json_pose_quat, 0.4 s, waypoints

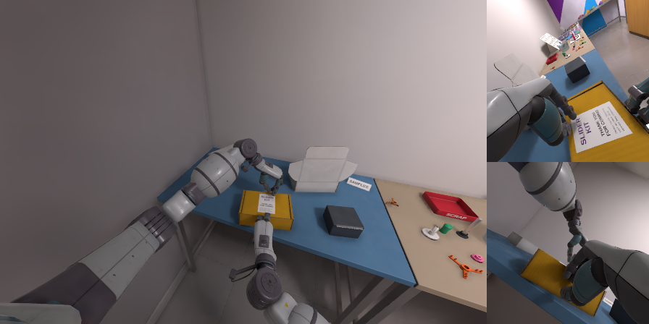R 600 61 930, 76 5 -64, 64 6 77, 18, tips 21 39 153, 30 77 155, 6 77 155. L 765 49 990, 1 -7 -100, -20 98 -7, 0, tips 15 -46 149, 36 -66 156, 5 -65 155. Base. Head 15 33. Camera 142 23 1547, 81 22 -54, 26 -97 0
{"right": {"position": [0.600, 0.061, 0.930], "rotation": [0.291, 0.612, 0.668, 0.308], "gripper": 0.018, "thumb": [0.021, 0.039, 0.153], "index": [0.030, 0.077, 0.155], "middle": [0.006, 0.077, 0.155]}, "left": {"position": [0.765, 0.049, 0.990], "rotation": [0.002, -0.102, 0.994, -0.034], "gripper": 0.000, "thumb": [0.015, -0.046, 0.149], "index": [0.036, -0.066, 0.156], "middle": [0.005, -0.065, 0.155]}, "base": [0.000, 0.000, 0.000], "head": [0.260, 0.575]}

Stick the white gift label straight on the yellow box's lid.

{"right": {"position": [0.616, 0.063, 0.930], "rotation": [0.290, 0.612, 0.668, 0.308], "thumb": [0.021, 0.038, 0.154], "index": [0.030, 0.077, 0.154], "middle": [0.006, 0.077, 0.154]}, "left": {"position": [0.765, 0.049, 0.989], "gripper": 0.005, "thumb": [0.018, -0.039, 0.151], "index": [0.032, -0.065, 0.156]}}
